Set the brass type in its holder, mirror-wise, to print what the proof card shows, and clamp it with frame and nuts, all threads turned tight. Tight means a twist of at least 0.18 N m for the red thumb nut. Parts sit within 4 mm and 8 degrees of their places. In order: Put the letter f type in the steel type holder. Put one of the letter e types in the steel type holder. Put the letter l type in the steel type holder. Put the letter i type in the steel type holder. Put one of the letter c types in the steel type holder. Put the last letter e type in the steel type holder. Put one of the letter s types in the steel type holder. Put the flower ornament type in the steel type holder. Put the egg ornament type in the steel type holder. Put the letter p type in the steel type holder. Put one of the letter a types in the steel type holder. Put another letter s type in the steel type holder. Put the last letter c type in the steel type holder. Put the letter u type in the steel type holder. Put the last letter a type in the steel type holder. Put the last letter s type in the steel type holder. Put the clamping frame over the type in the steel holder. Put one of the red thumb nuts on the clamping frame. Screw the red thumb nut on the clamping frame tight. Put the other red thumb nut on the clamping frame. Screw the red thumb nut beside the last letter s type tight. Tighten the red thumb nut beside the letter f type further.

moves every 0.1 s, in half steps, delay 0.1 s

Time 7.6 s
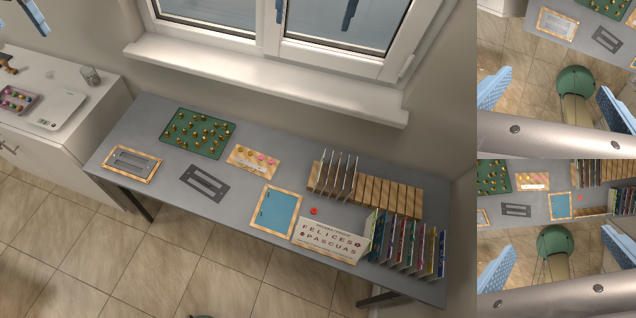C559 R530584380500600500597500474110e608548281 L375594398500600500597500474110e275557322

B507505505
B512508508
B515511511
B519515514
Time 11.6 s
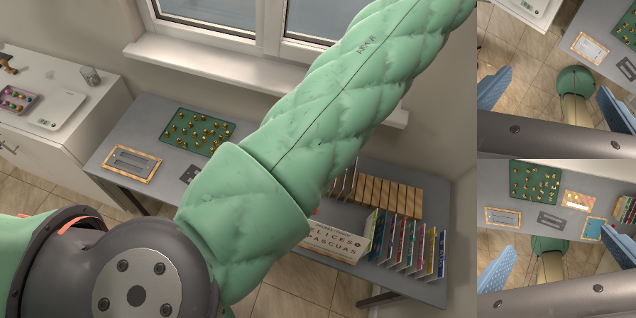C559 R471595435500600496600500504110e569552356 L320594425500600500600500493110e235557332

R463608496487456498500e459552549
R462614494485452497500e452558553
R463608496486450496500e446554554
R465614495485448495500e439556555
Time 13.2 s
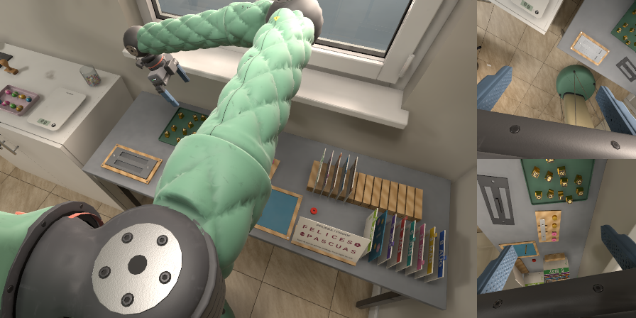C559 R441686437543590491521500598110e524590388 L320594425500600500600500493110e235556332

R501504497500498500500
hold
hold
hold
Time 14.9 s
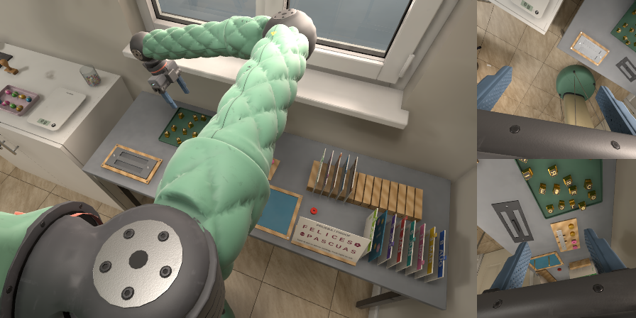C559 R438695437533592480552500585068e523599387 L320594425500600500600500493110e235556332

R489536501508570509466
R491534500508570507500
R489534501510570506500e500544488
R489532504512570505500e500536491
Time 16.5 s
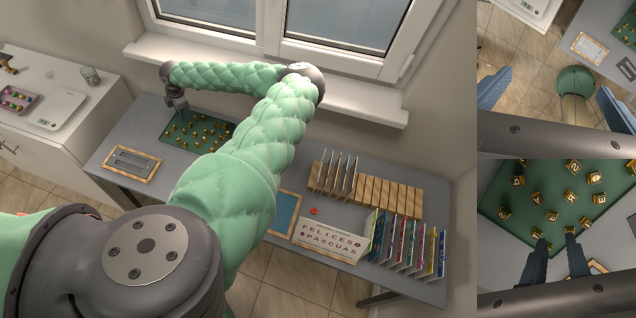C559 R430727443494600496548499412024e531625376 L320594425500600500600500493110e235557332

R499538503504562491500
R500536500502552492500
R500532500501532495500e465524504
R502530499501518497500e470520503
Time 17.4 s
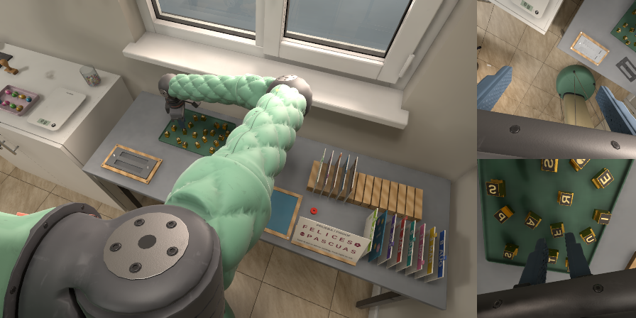C559 R430739445500600500504500400024e525633376 L320594425500600500600500493110e236557332

R502530496500504500500
R502542496500504500500
R501542497500504500500
R501536497e469522502
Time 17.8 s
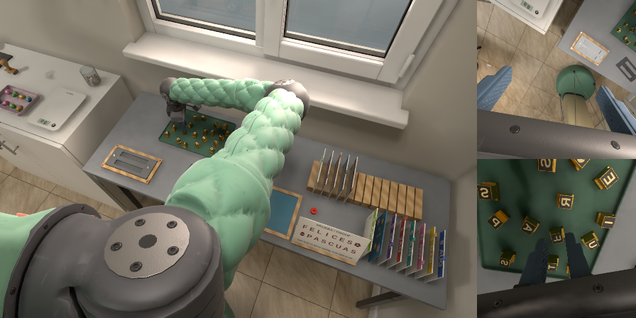C559 R430745444500600499502499400024e523637375 L320594425500600500600500493110e236557332

R501524497
hold
R502500496
R501496497502500499476
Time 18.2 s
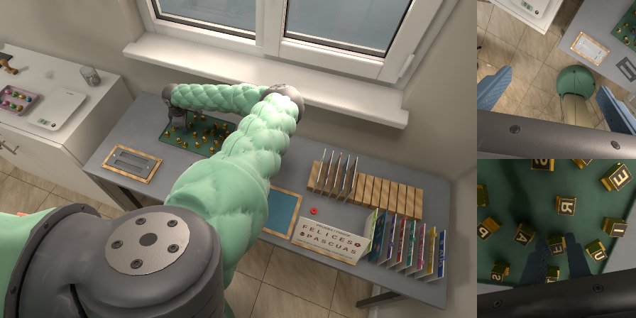C559 R430751444500600499500499400024e521639374 L320594425500600500600500493110e236557332

R501498497
hold
hold
hold
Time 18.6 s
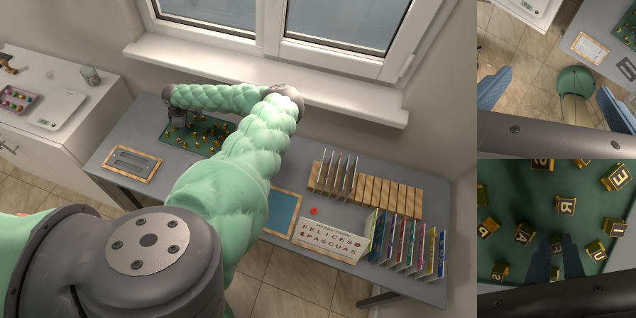C559 R430751444501600500500500400015e521639374 L320594425500600500600500493110e236557332

hold
R502474499
R502450499501498502500
R502434499501486502500
R501434495500472500500e503466514
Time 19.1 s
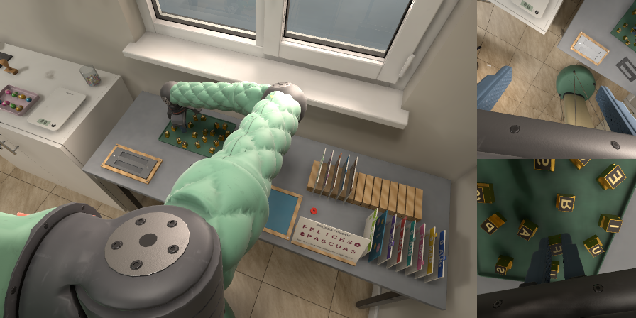C559 R430746444500600500501500400015e523637375 L320594425500600500600500493110e236557332

R490438487500456500500e495464519
R477448476498442501500e488470519
R468464468497434499500e479478519
R464476465500432500500e473486518
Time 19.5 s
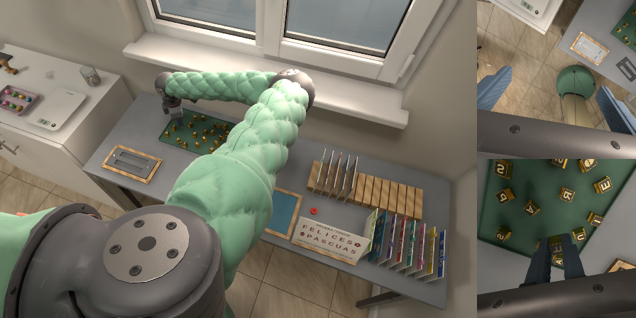C559 R427734442500600500532500405015e526629377 L320594425500600500600500493110e235557332

R460484463500428500500e472490516
R463488463500428500500e469492515
R465490462500428500500e468492516
R467492466500430500500e468492516
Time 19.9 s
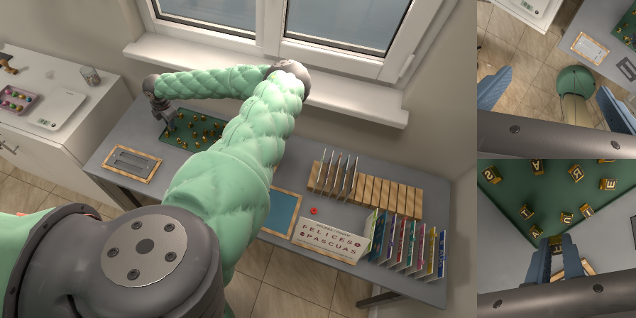C559 R419730434500600500575500434015e523625380 L319594425500600500600500493110e236557332

R466496464500428500500e465494515
R465496467500428500500e464496514
R467496466498430501500e464494514
R466498464498428501500e462494515
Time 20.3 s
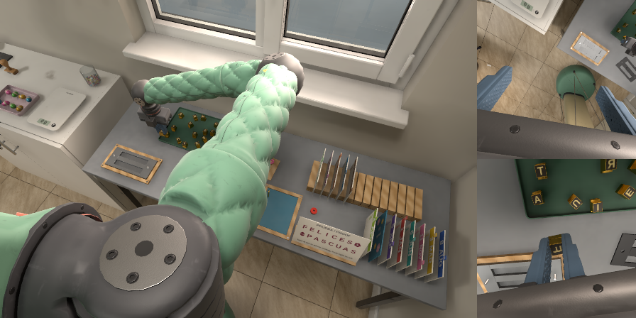C559 R410730427500600500599500488015e517621383 L320594425500600500600500493110e236556332

R463498463500428500500e461494516
R463498463500428500500e458496515
R463500463500428500500e455498514
R463504463500428500500e454498512
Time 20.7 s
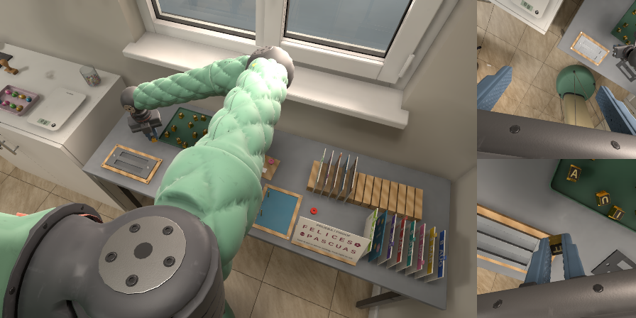C559 R403730420500600500594500534015e512619386 L320594425500600500600500493110e236557332

R461512460500428500500e451502512
R460516458500430500500e449506511
R465526462500436500500e451512507
R468532468500442500500e449520504
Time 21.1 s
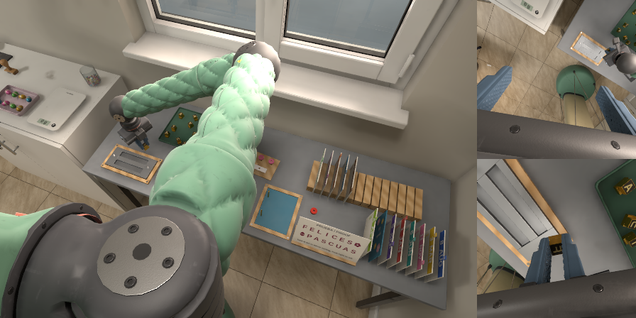C559 R395733412500600500564500577015e504618388 L320594425500600500600500493110e236557332

R481538479500462500500e456528500
R490538487500482500500e468532496
R499522494e484520496
R500504496501498502500
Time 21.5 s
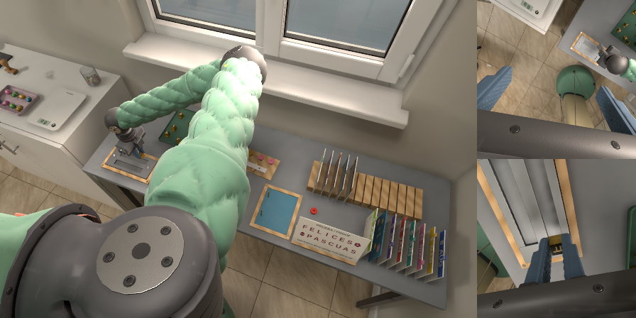C559 R390741408501600500538500592015e497622388 L319594425500600500600500493110e236557332

hold
hold
R506502494
R508508491
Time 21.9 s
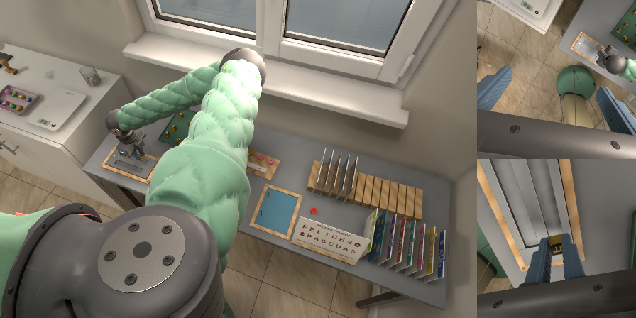C559 R390742407500600500537500593015e497622388 L320594425500600500600500493110e236556332

R507516492
R504520495
R503520498
R503516498
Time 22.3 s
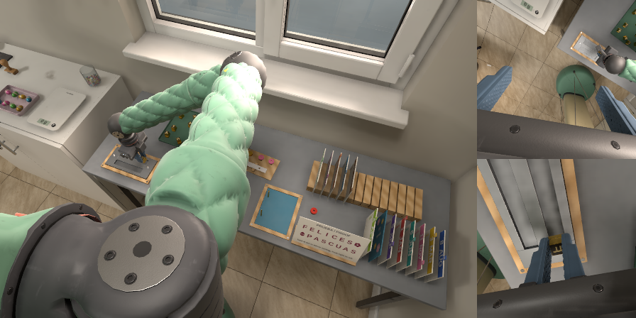C559 R391746407500600500538500593015e497624387 L320594425500600500600500493110e236556332

R502510496
R505506497
R503504498
hold
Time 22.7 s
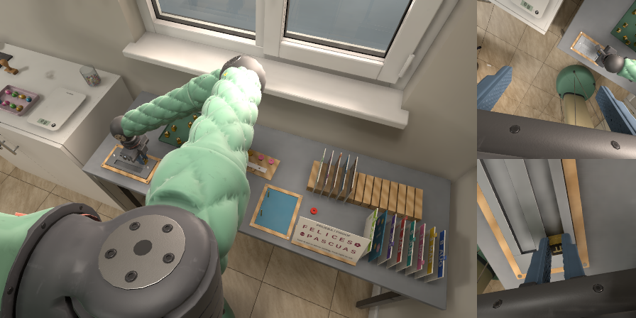C559 R391749406500600500538500593015e497627387 L320594425500600500600500493110e236556332

hold
R501498497500500500510
R502498496500500500508
hold
R502496499
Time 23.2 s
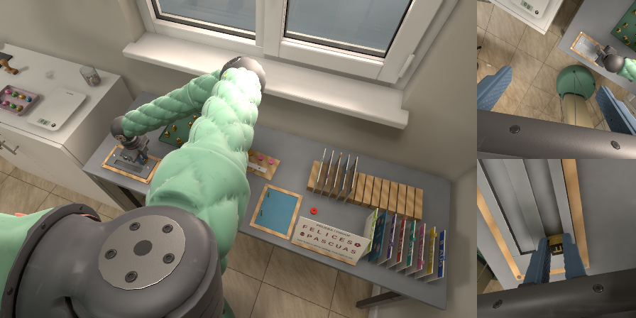C559 R391750406500600500538500593025e497627386 L320594425500600500600500493110e236556332

R502492499
R501472497e492488507
R501452497500502500500e499474510
R504438500500514500500
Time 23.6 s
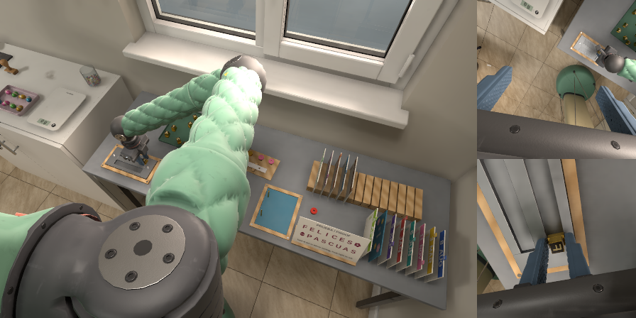C559 R391748406500600500538500593023e497625387 L320594425500600500600500493110e236557332

R514438501500528500500
R533448509500544500500
R550462515500556500500e543496491
R559476519500564500500e546502488
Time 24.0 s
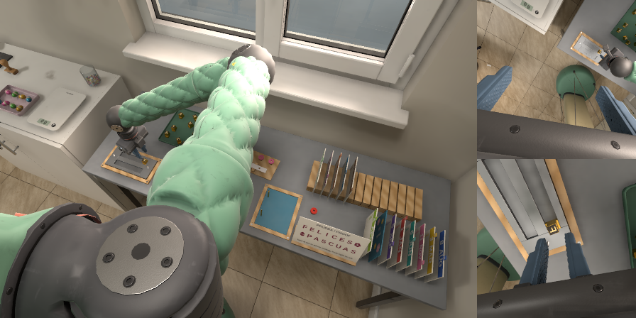C559 R394736407500600500555500584023e504620388 L319594425500600500600500493110e236556332

R562484520500570500500e548508484
R562492520500572500500e546516480
R559494519500572500500e542516481
R557494518500572500500e539518480
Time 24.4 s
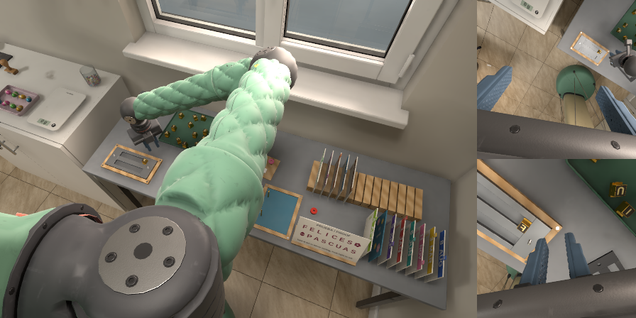C559 R407733412500600500589500547023e516620384 L320594425500600500600500493110e236557332

R557496518500572500500e538518478
R558498517500572500500e537520476
R557498518500572500500e534518478
R558500517500572500500e534518478
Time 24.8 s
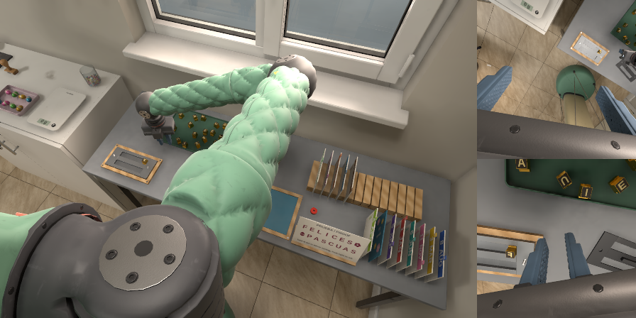C559 R419732417500600500600500495023e527622379 L320594425500600500600500493110e236556332

R559498519502572499500e533518477
R562502520502570499500e532520475
R566506522500570500500e530518476
R566512522500564500500
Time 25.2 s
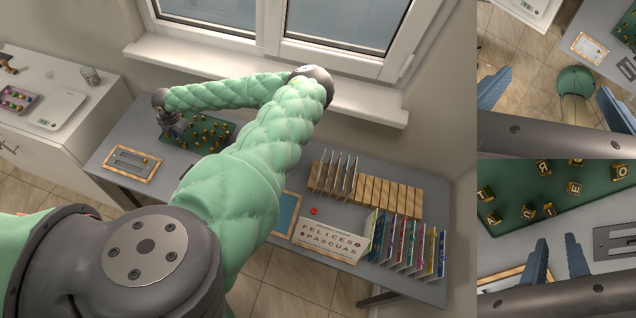C559 R431733421500600500583500444023e537625373 L320594425500600500600500493110e236557332

R560516521500556500500
R546526513500536500500
R531528510502516499500
R514520501
